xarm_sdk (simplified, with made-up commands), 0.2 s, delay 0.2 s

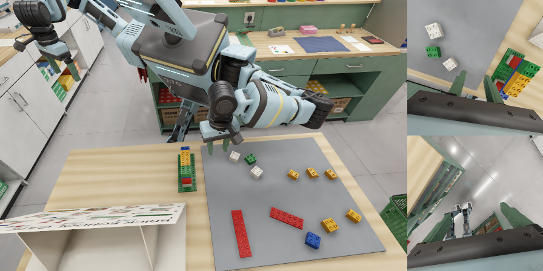R 434 -313 220, 0 0 -100, 0 -100 0, 110. L 401 335 106, 0 0 -100, 70 -72 0, 41. Base. Camera 789 495 625, -60 -33 -73, -49 87 0
right.set_servo_cartesian([434.3, -313.3, 220.1, -179.9, 0.0, 0.0])
right.set_gripper_position(850)
left.set_servo_cartesian([401.0, 335.1, 106.3, 179.9, -0.2, 44.4])
left.set_gripper_position(314)
base.move(0.0, 0.0, 0.0)

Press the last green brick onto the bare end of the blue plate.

right.set_servo_cartesian([434.2, -313.4, 220.1, -180.0, 0.0, 0.0])
left.set_servo_cartesian([344.2, 404.3, 72.5, 179.7, -0.2, 53.3])
base.move(0.0, -0.1, 0.0)
